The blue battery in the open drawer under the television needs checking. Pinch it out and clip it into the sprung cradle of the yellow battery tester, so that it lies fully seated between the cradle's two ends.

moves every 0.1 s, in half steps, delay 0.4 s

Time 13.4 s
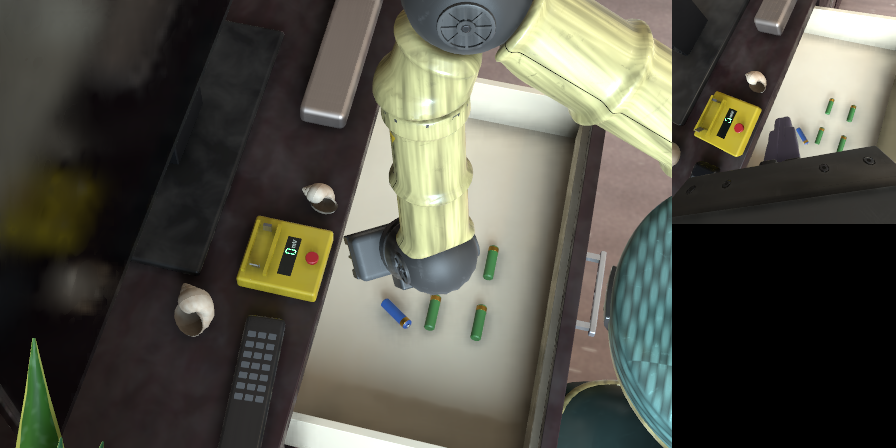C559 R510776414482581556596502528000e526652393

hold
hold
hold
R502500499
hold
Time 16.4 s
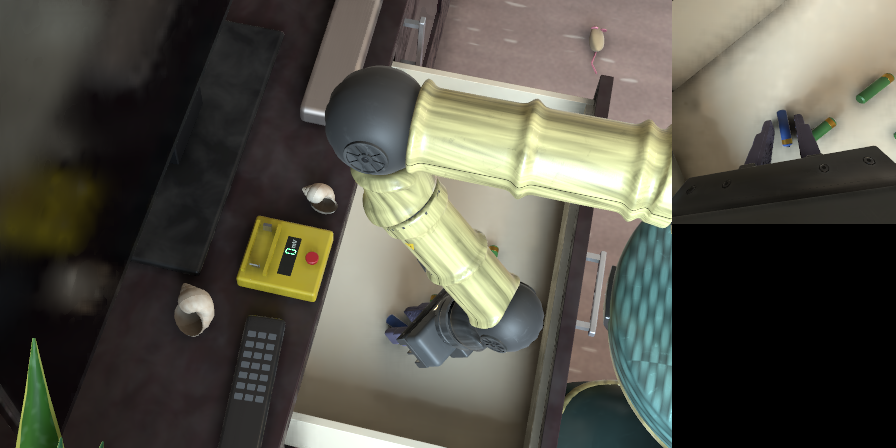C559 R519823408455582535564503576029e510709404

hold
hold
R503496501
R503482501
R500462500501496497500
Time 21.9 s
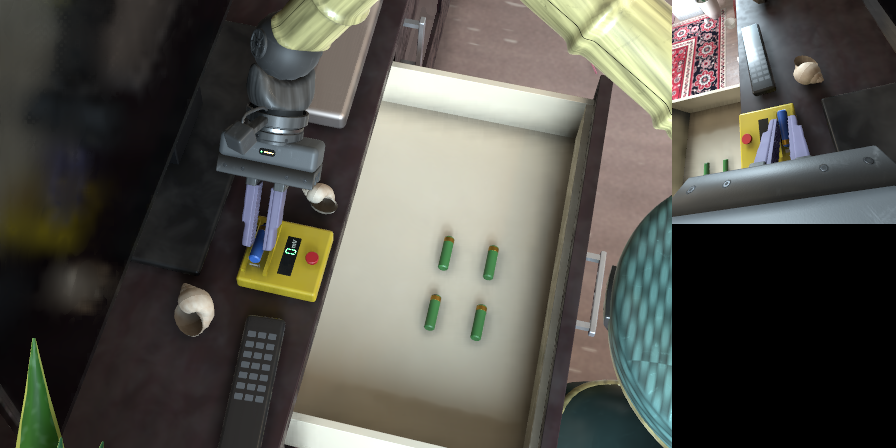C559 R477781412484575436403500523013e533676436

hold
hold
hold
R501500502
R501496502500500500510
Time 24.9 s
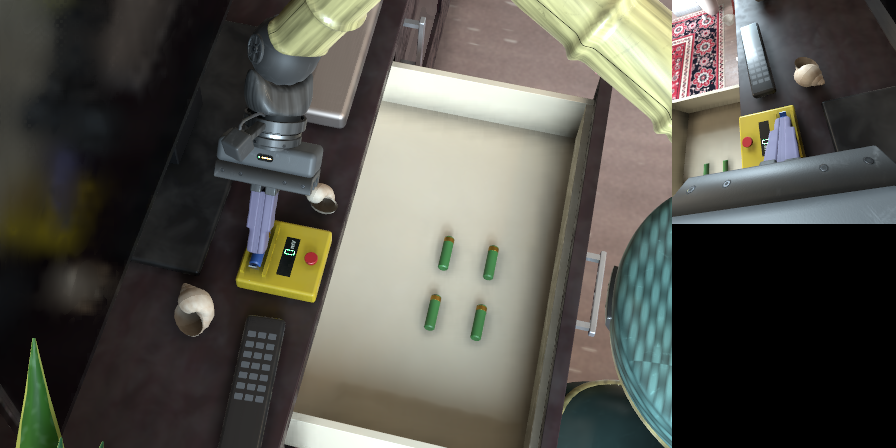C559 R476780411485576437403500523000e531675433

R504442504
R514424511
R524420517500500500540
R529422521500500500540
R526432521500500500540
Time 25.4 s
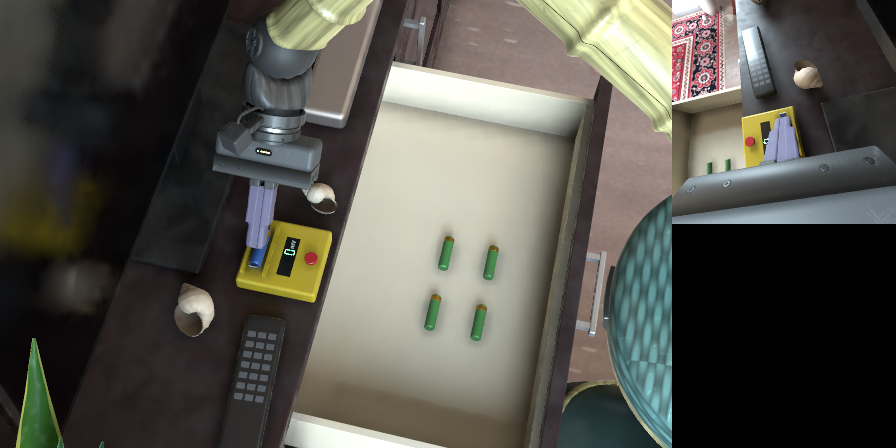C559 R476773411485577438403500524000e533669432

R519450515500500500521
R510470511
R504488504
hold
R502500499
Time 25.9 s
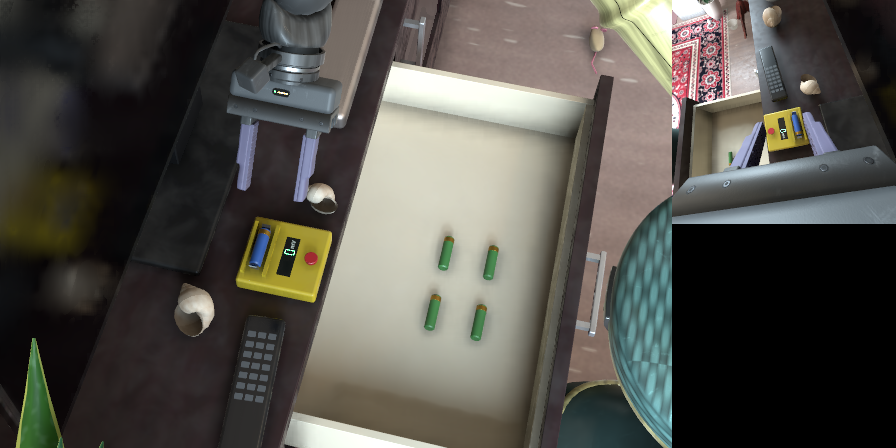C559 R482754416484577438403500524055e542654429

hold
hold
hold
hold
hold
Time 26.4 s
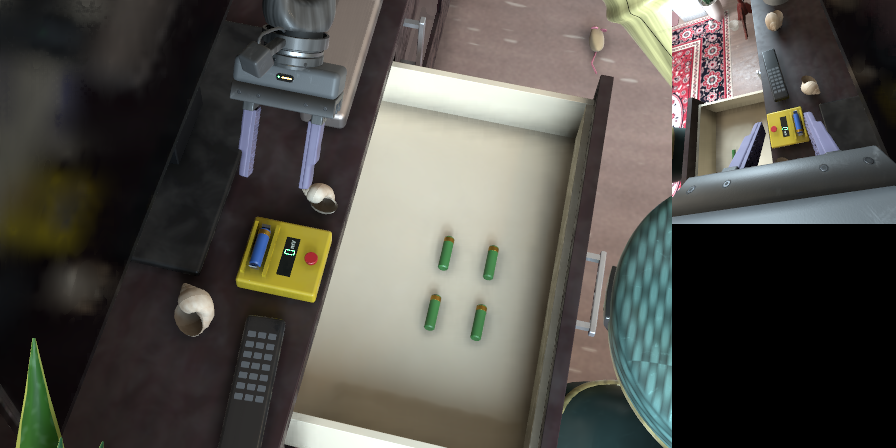C559 R483752417485577438403500524055e542653429

hold
hold
hold
hold
hold
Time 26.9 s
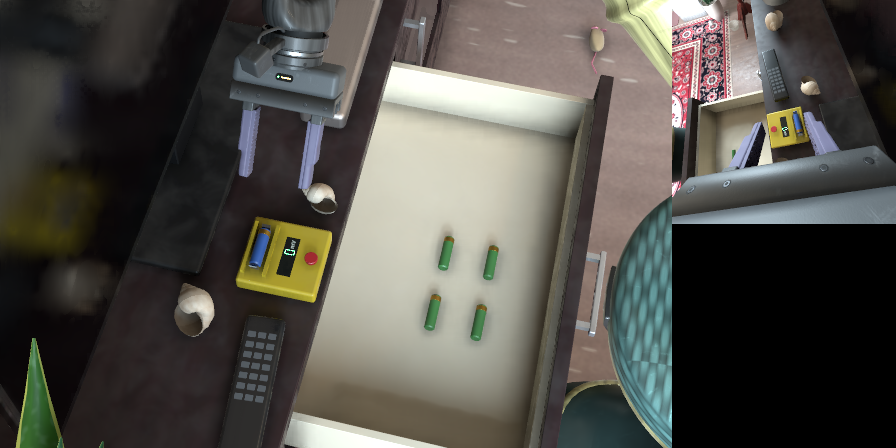C559 R483752417485577438403500524055e542653429

hold
hold
hold
hold
hold
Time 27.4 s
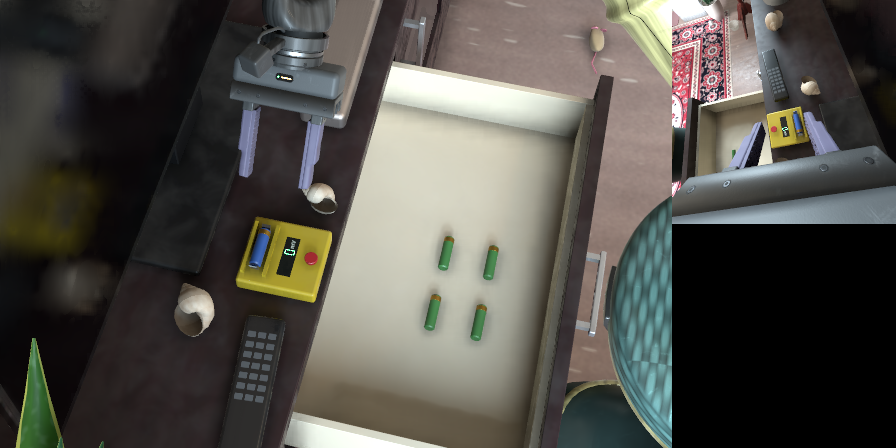C559 R483752417485577438403500524055e542653429

hold
hold
hold
hold
hold
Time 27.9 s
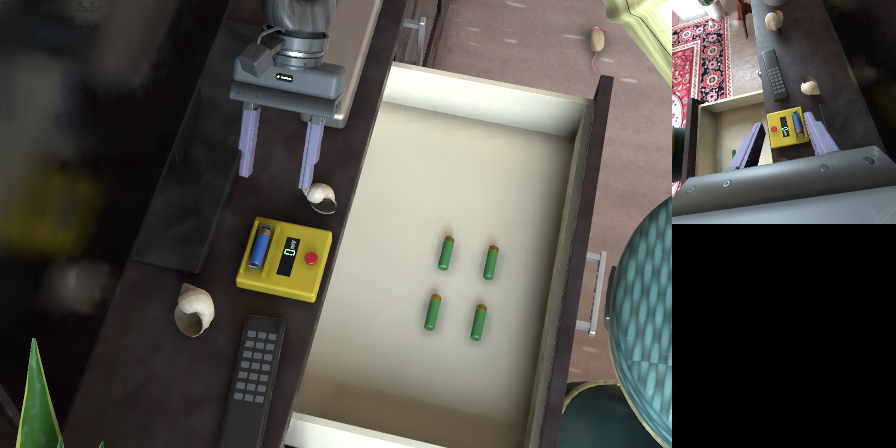C559 R483752417485577438403500524055e542653429

done
